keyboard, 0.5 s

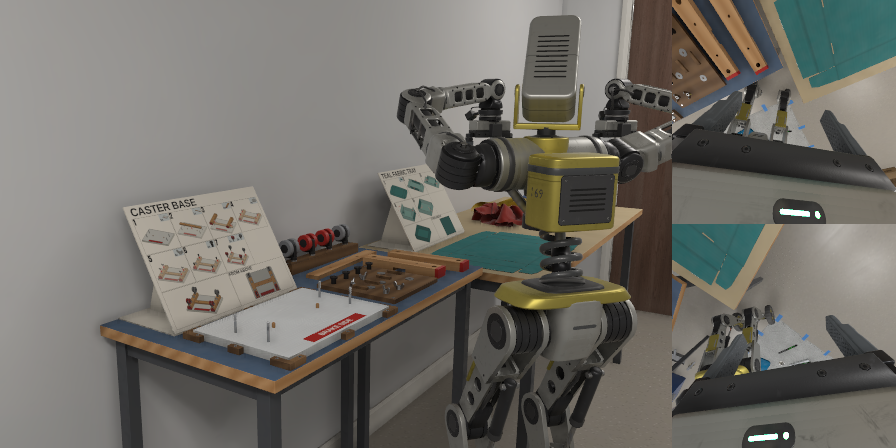R 814 188 1907, 0 100 0, 96 0 29, 110. L 447 189 1908, 0 100 0, 96 0 29, 110. Base. Camera 506, 0 19 98, 100 0 0

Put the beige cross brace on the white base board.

B 0 0 13.4
